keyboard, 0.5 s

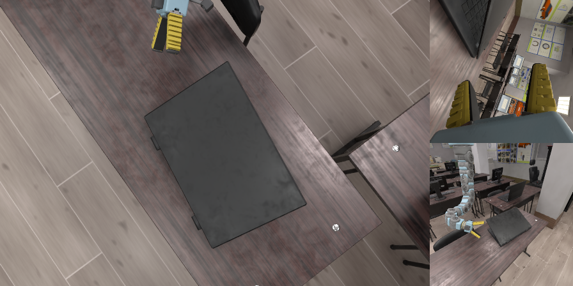R -115 913 337, -20 29 -94, 41 -84 -35, 92. Base. Camera 1076, 1 99 12, 100 -1 0

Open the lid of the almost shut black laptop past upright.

> d82 f62 w36 i6 q8 j15
